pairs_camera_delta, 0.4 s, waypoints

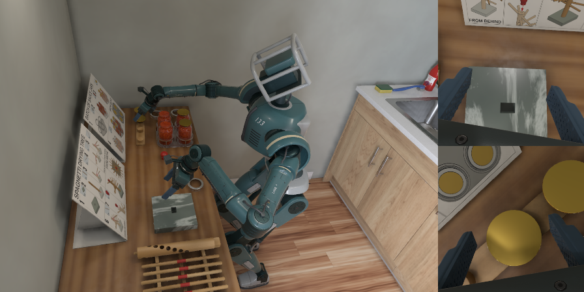R -440 -172 1801, -60 50 63, 33 -57 75, 82. L -198 153 1220, -63 62 46, -5 -63 77, 85. Base. Camera 1082, 10 -78 -62

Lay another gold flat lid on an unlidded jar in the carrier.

R: position x=-1 y=+7 z=+6 rotation rx=+0.0 ry=-0.1 rz=+0.1 | L: position x=+0 y=+0 z=+0 rotation rx=-0.3 ry=+0.4 rz=+0.4 | base forward=+0 left=+0 turn_left=+0.0
